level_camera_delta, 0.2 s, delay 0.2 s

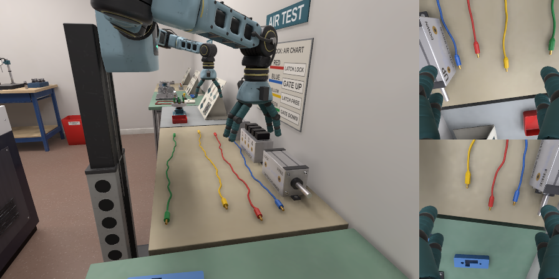R 113 187 586, 0 100 0, 95 0 31, 112, tips 19 -66 131, 19 66 131, -19 66 131, -19 -66 131. L -7 187 1244, 0 100 0, -100 0 0, 112, tips 19 66 131, 19 -66 131, -19 -66 131, -19 66 131. Base. Camera 418, 0 33 94, 100 0 0

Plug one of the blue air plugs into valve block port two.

R504528500500500500467t500511502i500484503m500484503r500516503 L506528496500498500468t500479500i500519500m500519500r500481500 B500500500
